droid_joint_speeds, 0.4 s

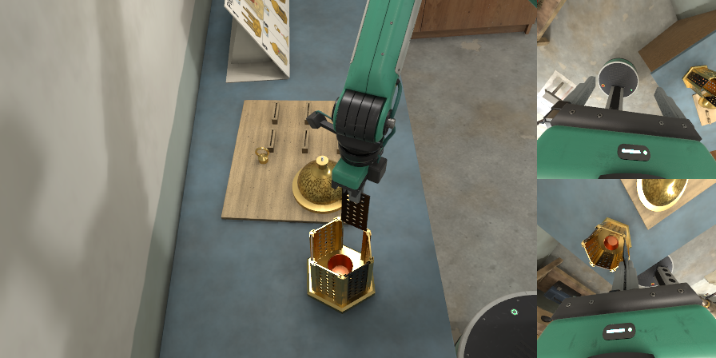R joints -5 119 -24 124 -78 50 -83, 379 -502 251, 0 0 -100, -95 -30 0, 2. L joints 107 16 -94 102 -74 88 -95, 500 -27 400, 0 0 -100, 0 -100 0, 110. Torso joints 805. Base. Camera 788 -156 1026, -33 -50 -80, -75 65 -10

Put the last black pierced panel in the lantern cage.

[-0.05, -0.03, 0.01, -0.01, -0.05, -0.02, 0.03, 1.00, 0.00, 0.00, 0.00, 0.00, 0.00, 0.00, 0.00, 0.00, 0.000, 0.000, 0.000, 0.000]
